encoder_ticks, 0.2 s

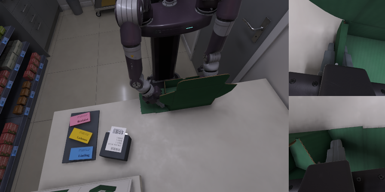R joints 11 64 3 100 -94 -33 91, 509 -156 888, 26 50 -82, 1 -85 -52, 0. L joints -13 39 41 92 17 -24 -5, 500 110 886, 52 0 -85, -1 -100 -1, 13. Torso joints 800. Base. Camera 852 -238 1605, -50 -1 -87, 13 99 -9
2175,2771,2077,3188,973,1673,3082,0,1896,2495,2511,3100,2245,1774,1993,13,800,0,0,2048

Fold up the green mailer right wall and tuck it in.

2075,2691,2157,3235,1254,1764,2867,0,1893,2511,2527,3089,2239,1730,2007,4,799,0,0,2048
